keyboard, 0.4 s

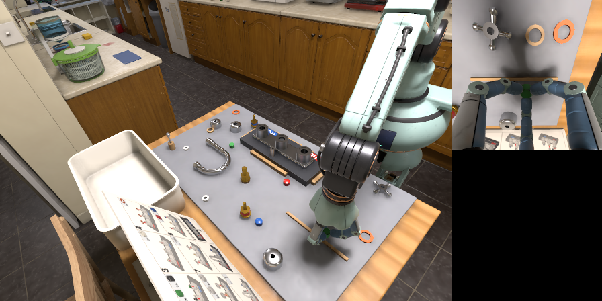R 173 559 303, -1 100 -1, 15 -1 -99, 15, tips 0 -16 132, 13 7 132, -13 8 132. Base. Camera 1472, -8 66 75, 99 12 0

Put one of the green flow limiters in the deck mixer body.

> d1 r23 w92 x14
